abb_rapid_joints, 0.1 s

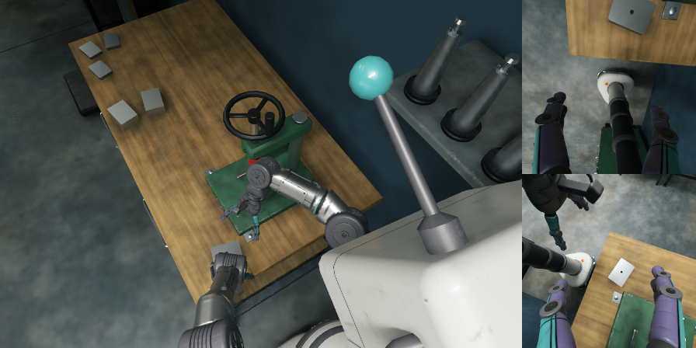R joints 111 -3 52 33 -14 -86 1, 420 18 247, -19 50 -84, 91 41 4, 83, tips 0 -50 96, 8 49 97, -8 49 97. L joints 147 5 25 110 -26 -44 129, 311 99 176, 0 0 -100, 0 -100 0, 83, tips 0 50 96, 8 -49 97, -8 -49 97. Torso joints 422. Camera 100 157 1110, 42 -26 -87, -52 -86 1
T_ROB_R: MoveAbsJ [111.4,-2.5,52.0,32.7,-14.0,-86.1,1.2], vmax, fine, tool0;
T_ROB_R: g_MoveTo 83.2;
T_ROB_R: Set_thumb [0.0,-49.9,96.1];
T_ROB_R: Set_index [7.6,49.1,96.8];
T_ROB_R: Set_middle [-7.6,49.1,96.8];
T_ROB_L: MoveAbsJ [146.8,5.4,25.3,110.4,-26.2,-43.7,128.6], vmax, fine, tool0;
T_ROB_L: g_MoveTo 83.2;
T_ROB_L: Set_thumb [0.0,50.0,96.0];
T_ROB_L: Set_index [7.6,-49.4,96.7];
T_ROB_L: Set_middle [-7.6,-49.4,96.7];
Set_torso [422.4];

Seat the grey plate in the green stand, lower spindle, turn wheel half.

T_ROB_R: MoveAbsJ [111.4,-2.8,52.1,31.5,-14.1,-87.0,1.2], vmax, fine, tool0;
T_ROB_R: Set_thumb [0.0,-49.8,96.1];
T_ROB_R: Set_index [7.6,49.0,96.9];
T_ROB_R: Set_middle [-7.6,49.0,96.9];
T_ROB_L: MoveAbsJ [147.2,5.6,25.7,110.4,-26.2,-44.3,128.8], vmax, fine, tool0;
Set_torso [408.2];
